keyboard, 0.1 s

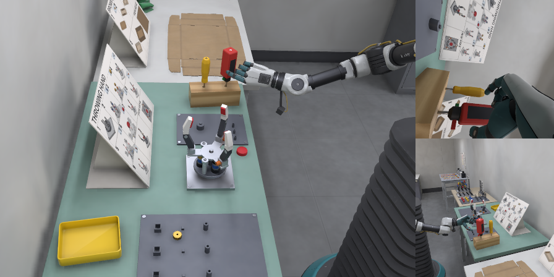R 155 856 1342, -62 22 75, -77 -37 -52, 46, tips 15 5 124, 15 88 125, 6 44 74, -10 40 66, -21 39 59. Base. Camera 1013, 4 66 75, 100 -6 0

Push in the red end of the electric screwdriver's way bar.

> i1 x1
